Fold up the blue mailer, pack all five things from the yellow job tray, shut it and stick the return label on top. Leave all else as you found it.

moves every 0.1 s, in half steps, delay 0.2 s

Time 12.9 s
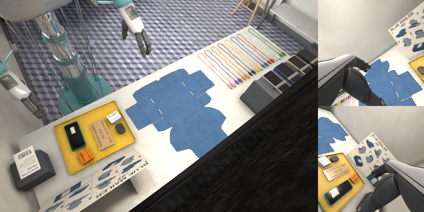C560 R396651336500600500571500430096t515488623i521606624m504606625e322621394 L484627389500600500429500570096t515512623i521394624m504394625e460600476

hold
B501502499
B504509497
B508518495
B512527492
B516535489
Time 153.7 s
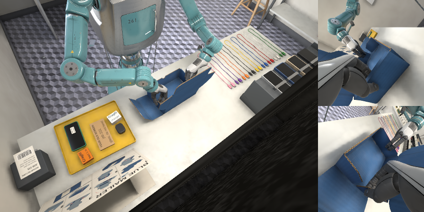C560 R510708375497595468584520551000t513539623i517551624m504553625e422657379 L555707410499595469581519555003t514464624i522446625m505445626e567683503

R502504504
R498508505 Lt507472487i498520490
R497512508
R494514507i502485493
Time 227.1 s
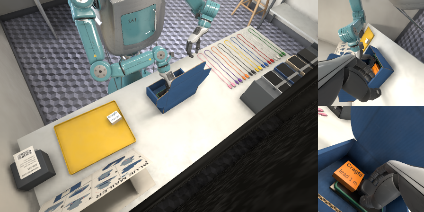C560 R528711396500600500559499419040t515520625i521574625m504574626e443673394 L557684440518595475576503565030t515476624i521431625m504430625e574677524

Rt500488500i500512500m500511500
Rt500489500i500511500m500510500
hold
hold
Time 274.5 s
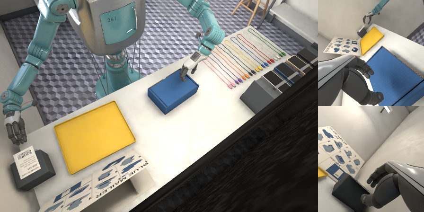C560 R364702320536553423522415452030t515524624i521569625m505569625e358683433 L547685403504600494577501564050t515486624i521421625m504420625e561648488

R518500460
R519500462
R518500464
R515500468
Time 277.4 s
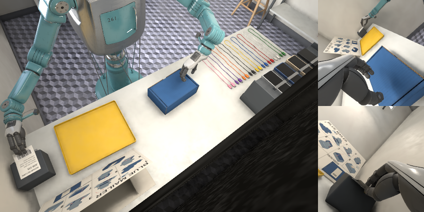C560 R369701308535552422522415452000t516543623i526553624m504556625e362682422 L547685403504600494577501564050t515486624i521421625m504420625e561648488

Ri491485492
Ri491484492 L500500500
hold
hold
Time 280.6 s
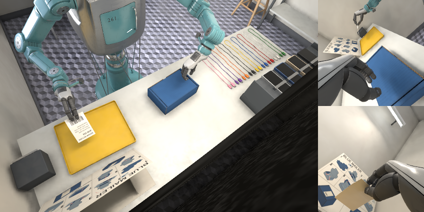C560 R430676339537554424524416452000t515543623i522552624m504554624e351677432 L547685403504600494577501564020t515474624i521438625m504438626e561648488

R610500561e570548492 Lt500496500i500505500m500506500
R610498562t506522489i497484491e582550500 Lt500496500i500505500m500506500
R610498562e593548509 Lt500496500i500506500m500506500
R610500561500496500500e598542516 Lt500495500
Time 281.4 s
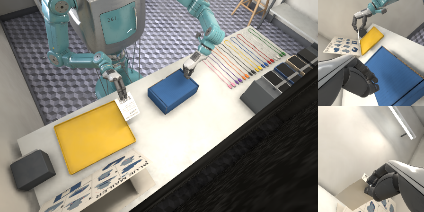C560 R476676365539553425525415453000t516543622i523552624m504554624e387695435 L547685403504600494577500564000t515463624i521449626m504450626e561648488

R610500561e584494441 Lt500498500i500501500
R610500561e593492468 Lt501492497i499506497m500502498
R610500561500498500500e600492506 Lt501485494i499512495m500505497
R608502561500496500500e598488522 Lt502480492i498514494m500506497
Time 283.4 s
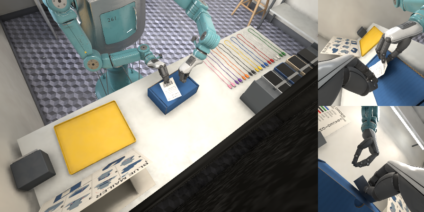C560 R520697400541553426526415454000t518543623i518553624m505550622e423691426 L538688395504600495577500564000t514459623i521449625m504451625e555650478

Rt500522489i499482491 L466554501
Rt497523489i494479489m501492496 L486544504
L496530502t501497500
Ri496482490m501492495 L500522500
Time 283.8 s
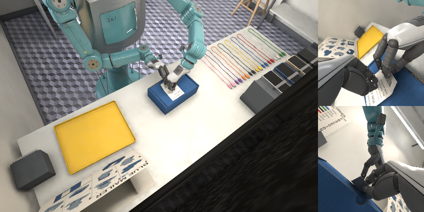C560 R520698400541553426526415453000t520542623i525552624m504552624e423691426 L528698392504600495578500563000t514459623i521449625m504451625e551655477

Rt500524488i499485492 Lt501488496i499509496m500504498
Rm500493496 Lt503478490i498516493m501507496
Lt504473487i498520491m501508496
hold
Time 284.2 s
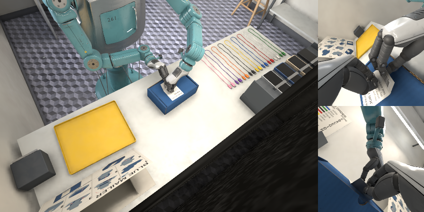C560 R521698401542554427527416453000t518542623i521551624m505552624e424691426 L527700391504600494578500563000t514457623i521450625m504452624e550656477

hold
Rt499512495i499492496m500496498 Lm500508496
Rt500499500i500499500m500499500
Ri500501500m500501500
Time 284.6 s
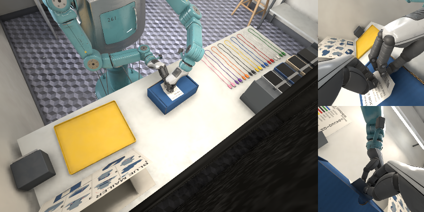C560 R521698401542554427527416453000t518542623i521552624m505553624e424691426 L527700391504600494578501563000t513456623i521452625m505452624e550656477

Rt500499500i500502500m500502500
R497498499500500500500t499499500i500503500m500503500
Rt499498500i500503500m500503500
R499500498t497494500i500506501m500505501
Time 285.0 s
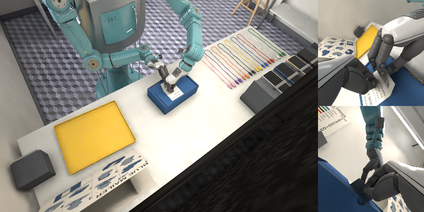C560 R521698400542553426526415453000t519539624i521553624m505554624e423691426 L527700391504600494578501563000t513456623i520452625m503452624e550656477

Rt496493500i500506501m499505501
Rt495493500m499504501
Rt494495499i500503500 Lt505479489i499515492m501506496
Rt494497500m500501500 Lt504486493i500509495m501503498
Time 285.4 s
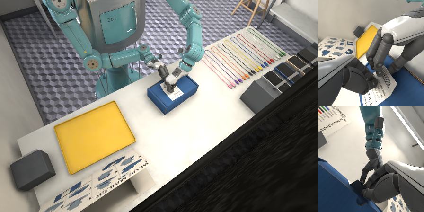C560 R520698401542553426526415454013t519533624i521560625m505560625e423691426 L527700391504600494578501563000t513456623i520452625m503452624e550656477

R499500498t494499500m500501500 Lt503494497i501504498m501500500
R497498499501498502500t494499500 Lt501502500i501499500m500498501
R493498503503494501500t494500500 Lt500502500i500499501m500498501
R490498506503492503500 Lt500501500
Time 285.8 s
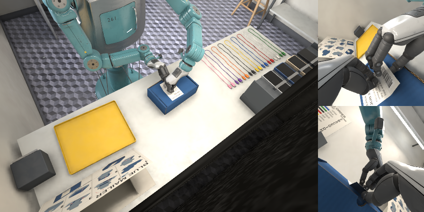C560 R521697401542553427526416454017t516530624i521562625m504561625e423691426 L527700391504600494578501563000t514457622i522451625m504451624e550656477

R489498509503490503500t494502500 L504516505
R488496512503490503500
R486496514505490502500t495502499 Lt501494498i499502499m500501499
R484494513506488504500t496502499 Lt503483493i498509495m500505497
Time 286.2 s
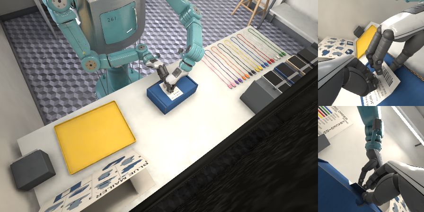C560 R519697402545556430530417453017t514530625i521562625m504562625e419691424 L527700391504600494578501563000t513459623i522452625m504450625e550656477

R481494512507484506500t497502499 Lt504473488i498515492m501508496
R476492505508478508500t498502499e455498465 Lt505475488i498515492m501508496
R471488499509474507500t498503499e445492451 Le503498503
R460486486510470509500t501501500 Lt507477489
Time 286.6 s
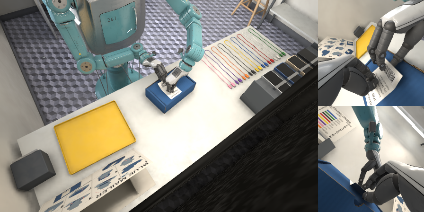C560 R516697404550560437538420453017t513530625i521562625m504562625e412692420 L527700391504600495578501563000t511455621i520454624m503451624e551656477

R450486469511466511500t503500500 Li500514493
R439484456509460511500t504499501 Li500515492
R433480448506452510500
R425478440505448511500t501500500 Lt505485493i499510495m502505497
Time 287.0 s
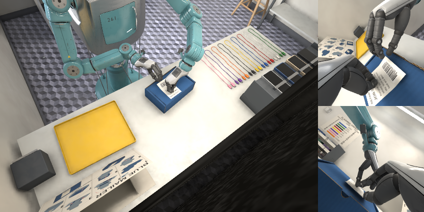C560 R507694401558568454553426458015t513532624i521562625m504562625e394685404 L527700391504600494578501563000t511454621i520454624m502451624e551655477

R419476430506444515500 Lt504492497i500504498m502503499
R423476428507448517500e402344420 Lt503500500i501499501m501500501
R436478435507460517500e434362445 Lt502503501i502497502m500499501
R451482445504470516500e463384463 Lt502503500
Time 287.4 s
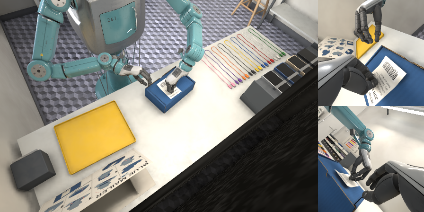C560 R491690389563575480572434480015t515532624i521562625m504562625e371658384 L528700391504600494578501563000t512455622i521454624m503450624e551655477

R456482447504474516500e477394471 Lt501501500i501496501
R456484447502478516500 Lt503491496i500503498m500503499
R460486451502480514500 Lt504480491i499510494m501506497
R476492469502488510500 Lt505475488i498513492m501508496
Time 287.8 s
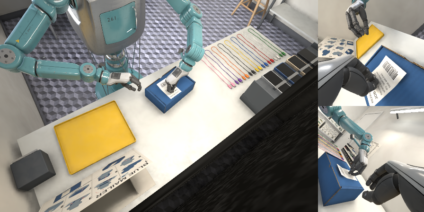C560 R480686378558582496582442495015t515532624i521562625m504562625e364636378 L527700391504600494578501563000t512458622i522454624m503450624e551655477

Lt505477489i497510494
R499500498 Lt505479490
R501500497 Li500510494
Li500512494m503509497
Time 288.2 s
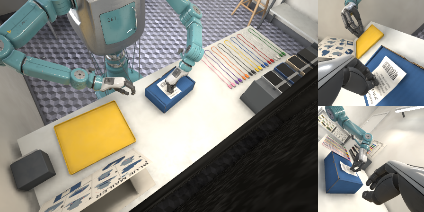C560 R476684374553585501585447501015t515532624i521562625m504562625e364630377 L527700391504600494578500563000t511452620i519457622m502451623e551655477

Lt508480491i500512494
hold
R504502498
Lt504487493i500507496m501507497
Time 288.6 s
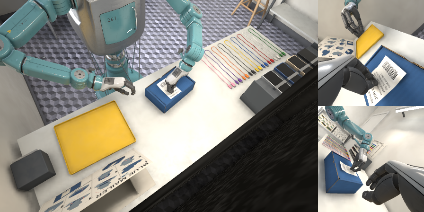C560 R476684373553585501585447501015t515532624i521562625m504562625e364629377 L528700391504600494578501563000t512451621i520457623m503450624e551655477

R501502497 Lt503495497i501502499m500504499
Lt501503500i500496502m500501501
Lt499506502i499493503m500499502
Lt500505501i500494502
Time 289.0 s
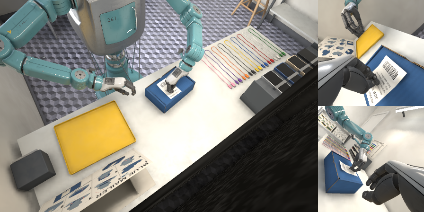C560 R476684373553585501585447500015t515532624i521562625m504562625e364630377 L527700391504600494578501563000t514452621i523457623m503450624e551655477

L500512506502494499500t500504501m499499501
L496510510502486499500t500504501i502496502
L487508516503486501500t500504501m499498502
L481508523503492501500t500504501i502495502
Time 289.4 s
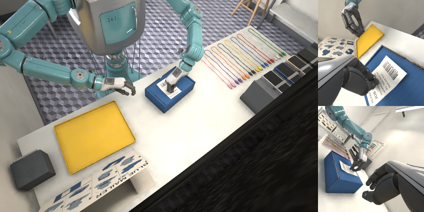C560 R476684373553585501585447500015t515532624i521562625m504562625e364630377 L527700391505600494576500565000t512454621i522455624m503450624e552656479

L477508527
L477510529t499504501
L475510530i502497501
L475510530
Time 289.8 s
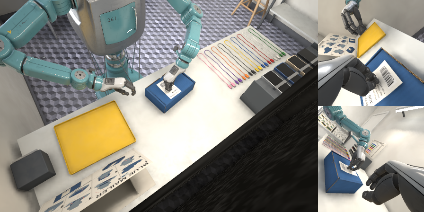C560 R476684373553585501585447501015t515532624i521562625m504562625e364630377 L523700395505600494572500569000t512455621i523453625m502450625e553658483

L475510530
L477510527i501497501
L481510523
L488510518
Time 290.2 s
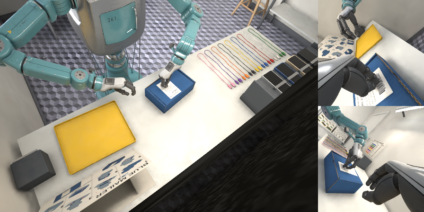C560 R476684373553585501585447501015t515532624i521562625m504562625e364630377 L518700401505600494572501569000t512456621i524453625m502450625e554659487

L492510512i500498501
hold
hold
hold
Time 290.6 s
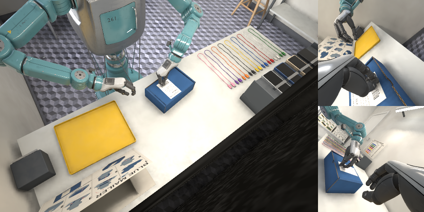C560 R476684373553585501585447500015t515532624i521562625m504562625e364630377 L516700403505600494572501569000t512457621i524452625m502450625e554660488

L509508496i500499500
L517508489
L531508474502498499500
L537506465
L544506460
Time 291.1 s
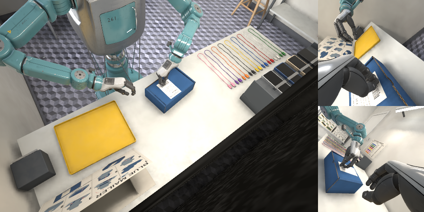C560 R476684373553585501585447501015t515532624i521562625m504562625e364630377 L518700402505600495572500569000t512458621i523454624m503451624e554659486

L545506457i501497501
L543506458
L539506464
L533506471
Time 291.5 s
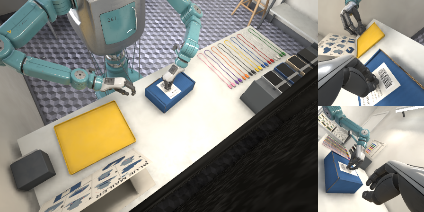C560 R476684373553585501585447501015t515532624i521562625m504562625e364630377 L526700393505600495572500569000t512458621i523453624m503451624e552657479

L528508478t500501500m499496502
L516508487
hold
hold
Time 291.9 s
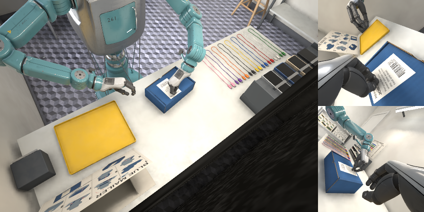C560 R476684373553585501585447501015t515532624i521562625m504562625e364630377 L531700388505600495572500569000t512458621i523453625m503451624e550655475

Rt500497500i500503501m500503500 L504476500i501497501
Rt500491500i500509501m500509500 L508446508t499507501i501493502m498491503e519472505
Rt500488500i500512500m500512500 L520428537497496499500t500517501i501482503m499482501
L534436577497494497500t501522501i501477502m499480500
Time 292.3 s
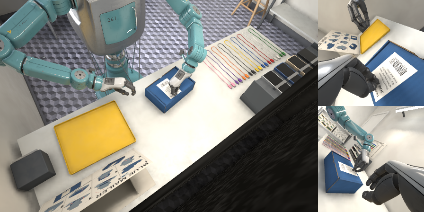C560 R476684373553585501585447500018t515530624i521564625m504564625e364630377 L532697387505600495572500570000t512459621i523452625m502448626e552652475

L544452601494490496500t501517501i500478500m501486499
L549466612494490496500t501509501i499486498m502491499
L548474616494490496500t501503501i498493499
L548474616494490496500m502498500
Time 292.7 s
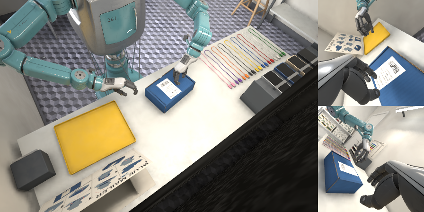C560 R476684373553585501585447501039t515520624i521574625m504574625e364630377 L539685403508599492568501573036t512480623i524430627m502428626e563650496

L550474616494490496500t501500501m501500500
L549476612494490496500t501500500i499500499
L540480596495492498500
L530484572497494497500t502499500m500501499
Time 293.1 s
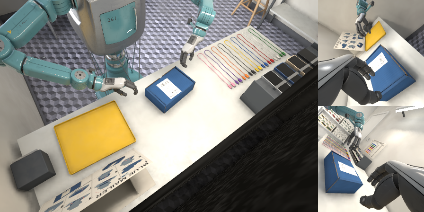C560 R476684373553585501585447501040t515520624i521574625m504574625e364630377 L549679427513598487562502578041t513482624i522426626m504425626e567645523

L516492539499496498500
L505498513
hold
L502500499
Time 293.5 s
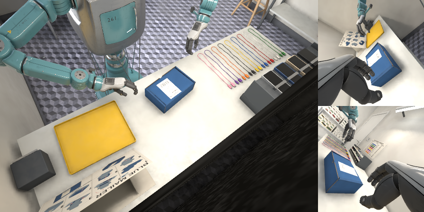C560 R476684373553585501585447500040t515520624i521574625m504574625e364630377 L554676440515598485559503581040t515481624i521426625m504426625e567640535

hold
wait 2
R499500503
hold
hold
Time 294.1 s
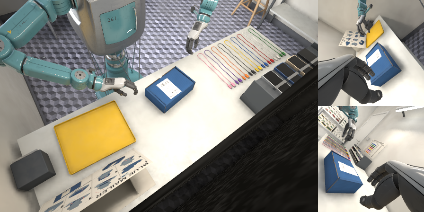C560 R476684373553585501585447501040t515520624i521574625m504574625e364630377 L555676440515598485559503581040t515481624i521426625m504426625e567640535

hold
hold
hold
hold
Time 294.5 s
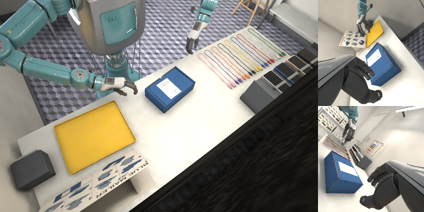C560 R476684373553585501585447500040t515520624i521574625m504574625e364630377 L555676440515598485559503581040t515481624i521426625m504426625e567640535

hold
hold
hold
hold
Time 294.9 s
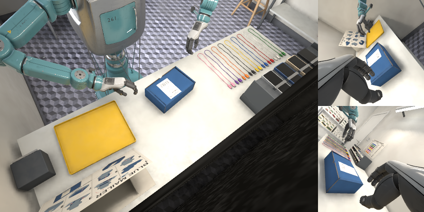C560 R476684373553585501585447500040t515520624i521574625m504574625e364630377 L555676440515598485559503581040t515481624i521426625m504426625e567640535

done
